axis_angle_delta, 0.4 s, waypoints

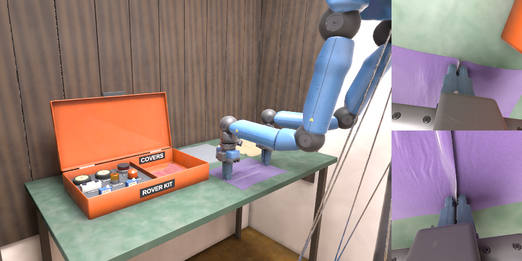R 442 28 13, 0 0 -100, 100 0 0, 7. L 440 296 13, 0 0 -100, 100 0 0, 4. Base. Camera -348 1118 492, 75 -62 -24, -63 -77 1

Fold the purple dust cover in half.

right position: 0.0 -0.1 -0.2; rotation: -0.06 1.00 -0.02 0.2; gripper: 0.4
left position: 0.0 0.0 -0.2; rotation: 0.30 0.95 0.08 0.4; gripper: 0.5
base: 0.0 0.0 0.0
